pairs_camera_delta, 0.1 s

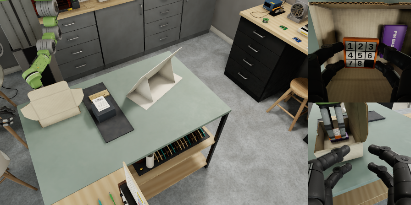R -822 82 1363, 92 9 39, 21 73 -65, 30, tips 19 -23 147, 18 23 147, -18 23 147, -18 -23 146. L -668 21 1474, -1 65 76, 88 -35 32, 55, tips 19 37 146, 18 -34 146, -18 -34 146, -18 36 146. Base. Camera 2075, 1 -67 -75

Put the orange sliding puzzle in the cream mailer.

R: position x=+1 y=+0 z=+0 rotation rx=+0.0 ry=-0.1 rz=+0.0 grip=+1 thumb thumb_x=+0 thumb_y=+0 thumb_z=+0 index index_x=+0 index_y=+0 index_z=+0 middle middle_x=+0 middle_y=+0 middle_z=+0 ring ring_x=+0 ring_y=+0 ring_z=+0 | L: position x=-2 y=+32 z=+32 rotation rx=-0.5 ry=-0.1 rz=-0.3 grip=-15 thumb thumb_x=+0 thumb_y=-14 thumb_z=-3 index index_x=+0 index_y=+21 index_z=-5 middle middle_x=+0 middle_y=+21 middle_z=-5 ring ring_x=+0 ring_y=-22 ring_z=-5 | base forward=+0 left=+0 turn_left=+0.0
